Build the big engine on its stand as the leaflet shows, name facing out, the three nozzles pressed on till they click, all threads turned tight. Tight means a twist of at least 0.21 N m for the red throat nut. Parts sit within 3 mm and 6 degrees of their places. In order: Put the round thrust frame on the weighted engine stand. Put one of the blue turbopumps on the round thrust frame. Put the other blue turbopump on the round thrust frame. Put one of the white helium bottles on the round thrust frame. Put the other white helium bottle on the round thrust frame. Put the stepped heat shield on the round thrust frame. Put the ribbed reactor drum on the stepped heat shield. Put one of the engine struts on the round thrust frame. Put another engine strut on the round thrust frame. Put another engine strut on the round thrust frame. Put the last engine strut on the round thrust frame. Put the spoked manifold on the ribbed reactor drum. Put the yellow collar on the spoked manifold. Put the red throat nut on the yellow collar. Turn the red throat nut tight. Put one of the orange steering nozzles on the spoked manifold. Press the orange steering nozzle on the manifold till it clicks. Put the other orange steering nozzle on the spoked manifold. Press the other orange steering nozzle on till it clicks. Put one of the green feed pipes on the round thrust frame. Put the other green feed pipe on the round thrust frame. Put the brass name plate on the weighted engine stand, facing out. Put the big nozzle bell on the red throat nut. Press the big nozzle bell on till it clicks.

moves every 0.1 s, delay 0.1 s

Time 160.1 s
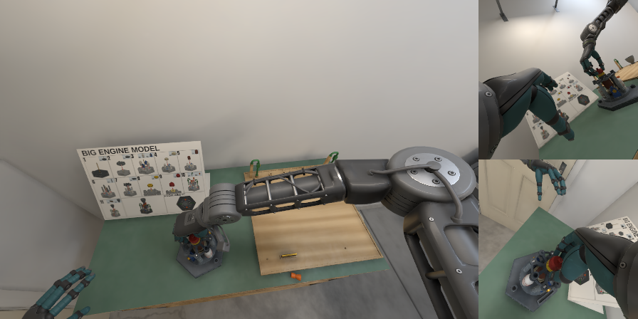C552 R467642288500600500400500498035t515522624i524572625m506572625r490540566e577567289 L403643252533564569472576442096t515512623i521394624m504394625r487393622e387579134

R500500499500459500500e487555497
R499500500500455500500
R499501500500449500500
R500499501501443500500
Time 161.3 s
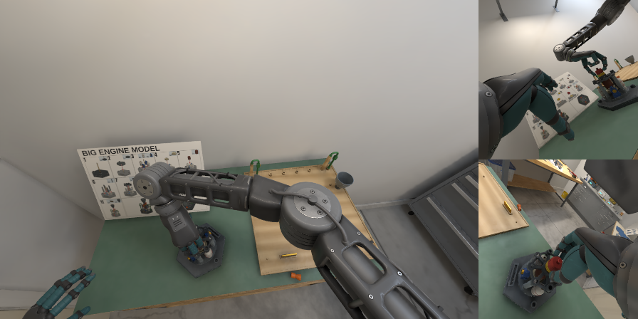C552 R466642287499600499560500420035t515522624i524572625m506572625r490540566e532583281 L403643252533564569472576442096t515512623i521394624m504394625r487393622e387579134

hold
hold
Rt500504500i500497500m500497500
Rt500505500i500496500m500495500
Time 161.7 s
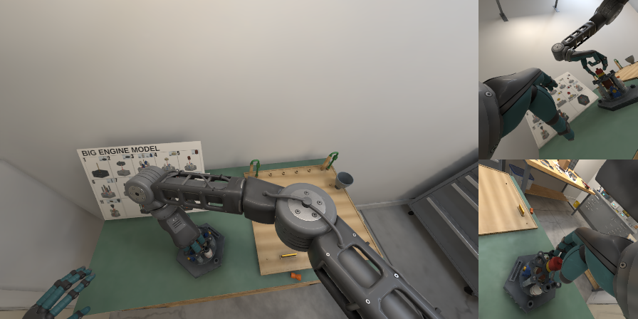C552 R467642287499600500567500426035t515522624i524572625m506572625r490540566e531583280 L403643252533564569472576442096t515512623i521394624m504394625r487393622e387579134

Rt500505500i500496500m500495500
Rt500505500i500496500m500495500
Rt500499500i500496500m500495500
Rt500499500i499496500m501500500
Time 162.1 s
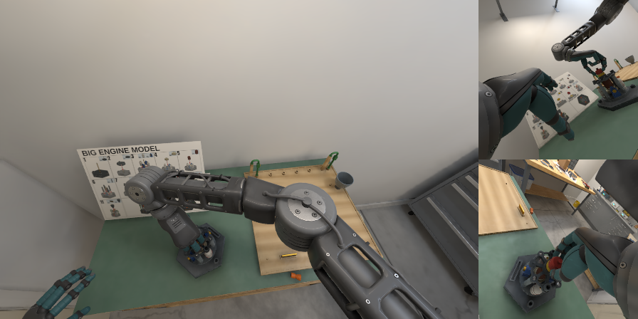C552 R467642287499600500567501426025t515526625i524567625m506566626r490540566e531582280 L403643252533564569472576442096t515512623i521394624m504394625r487393622e387579134

Rt500504499i499500500m500499499
Rt501512497i499499499m500497498r500500498
R500500501500501500500t501513497i499497499m500495498r500500497
R500500500500518500500r500500497
R501500500500541501500t501510498i500496499r500500497e527509511
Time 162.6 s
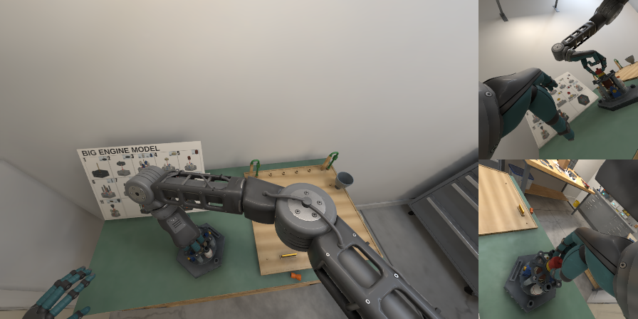C552 R467642287499600500566501425023t515528624i523567625m507566625r490540564e531583280 L403643252533564569472576442096t515512623i521394624m504394625r487393622e387579134

R501500501500556501500t501511498i500495499r500500497
R501500501499560501500m499494498r500500497e552510515
R500500500499561500500t503513497i499495499m499493498r500501497
R501500500499561500500t503514496i499494498m499492497r500501497
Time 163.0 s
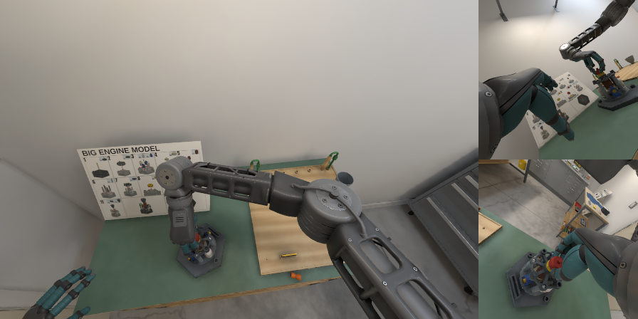C552 R467642287499600501497501400023t514528624i524567625m506566625r490541560e545587285 L403643252533565569472576442096t515512623i521394624m504394625r487393622e387579134

R500500500499561500500e559504506
R501501500500561501500m500493498r500501498
R501500500500556501500e549485502
R501500499500549501500
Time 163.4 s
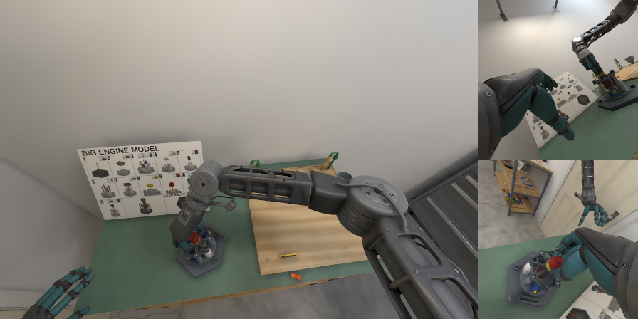C552 R467642288500600501423500436022t515529624i524567625m506566625r490542557e568588288 L403643252533564569472576442096t515512623i521394624m504394625r487393622e387579134

R500500499500544501500e524474501
R500500499500540501500e516470501
R500501499500537500500
R500501499499536500500e501478501
